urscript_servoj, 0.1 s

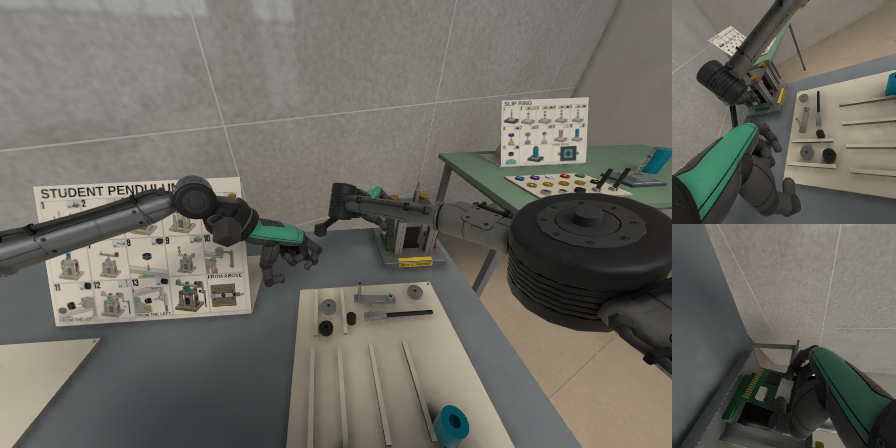R joints 106 -2 -110 51 42 -77 43, 736 -65 856, 19 -71 -68, 98 17 10, 16, tips 18 25 107, 17 68 108, 6 43 67, -10 42 60, -22 40 54. L joints 96 65 -80 115 98 -56 0, 493 128 878, -12 -11 -99, -64 77 -1, 25, tips 17 -19 107, 17 -74 107, 7 -44 74, -10 -40 66, -21 -39 60. Torso joints 154. Base. Head 6 21. Camera 203 10 1209, 81 10 -57, 10 -99 -3
servoj([1.8581, -0.0309, -1.9239, 0.8902, 0.7284, -1.3393, 0.7528]) # right
rq_move(214) # right
set_thumb([0.018, 0.025, 0.107]) # right
set_index([0.017, 0.068, 0.108]) # right
set_middle([0.006, 0.043, 0.067]) # right
set_ring([-0.010, 0.042, 0.060]) # right
set_little([-0.022, 0.040, 0.054]) # right
servoj([1.6806, 1.1317, -1.3974, 2.0157, 1.7042, -0.9854, 0.0070]) # left
rq_move(188) # left
set_thumb([0.017, -0.019, 0.107]) # left
set_index([0.017, -0.074, 0.107]) # left
set_middle([0.007, -0.044, 0.074]) # left
set_ring([-0.010, -0.040, 0.066]) # left
set_little([-0.021, -0.039, 0.060]) # left
set_torso([0.154])
set_base([0.000, 0.000, 0.0000])
set_head([0.1073, 0.3618])

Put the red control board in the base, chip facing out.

servoj([1.8361, -0.0262, -1.8961, 0.8953, 0.6842, -1.3531, 0.7459]) # right
rq_move(221) # right
set_thumb([0.017, 0.026, 0.106]) # right
set_index([0.018, 0.064, 0.107]) # right
set_middle([0.006, 0.044, 0.066]) # right
set_little([-0.021, 0.040, 0.054]) # right
servoj([1.6820, 1.1311, -1.3965, 2.0150, 1.7052, -0.9868, 0.0071]) # left
set_little([-0.021, -0.039, 0.059]) # left
set_base([0.000, 0.000, 0.0002])
